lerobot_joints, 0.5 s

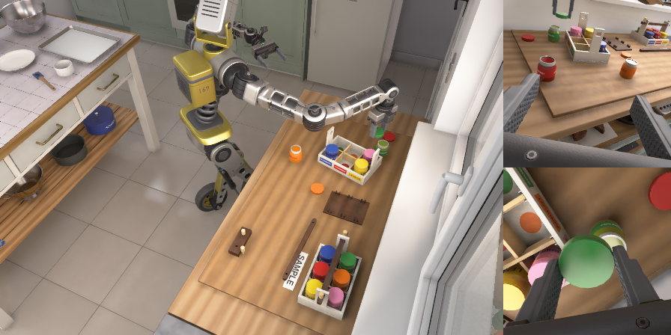R joints 72 66 -55 60 -106 102 -103, 458 -555 141, 0 0 -100, 100 6 0, 50. L joints 71 60 -89 128 -28 20 -82, 335 7 204, 3 -99 -17, -100 -3 -1, 90. Torso joints 416. Base. Camera -582 -1406 1328, 32 60 -74, 86 -51 -4
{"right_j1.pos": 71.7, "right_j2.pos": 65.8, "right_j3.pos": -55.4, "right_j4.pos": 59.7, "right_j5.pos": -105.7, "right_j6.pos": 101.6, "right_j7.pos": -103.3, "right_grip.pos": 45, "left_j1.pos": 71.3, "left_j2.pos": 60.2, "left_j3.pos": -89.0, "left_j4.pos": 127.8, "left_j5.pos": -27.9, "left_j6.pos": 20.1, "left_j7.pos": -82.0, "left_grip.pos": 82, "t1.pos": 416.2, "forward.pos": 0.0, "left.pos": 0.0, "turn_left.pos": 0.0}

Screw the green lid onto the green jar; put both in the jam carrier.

{"right_j1.pos": 71.6, "right_j2.pos": 57.7, "right_j3.pos": -57.3, "right_j4.pos": 42.5, "right_j5.pos": -109.2, "right_j6.pos": 93.9, "right_j7.pos": -111.4, "right_grip.pos": 36, "left_j1.pos": 71.3, "left_j2.pos": 60.2, "left_j3.pos": -89.0, "left_j4.pos": 127.9, "left_j5.pos": -27.9, "left_j6.pos": 20.1, "left_j7.pos": -82.0, "left_grip.pos": 82, "t1.pos": 416.2, "forward.pos": 0.0, "left.pos": 0.0, "turn_left.pos": 0.0}
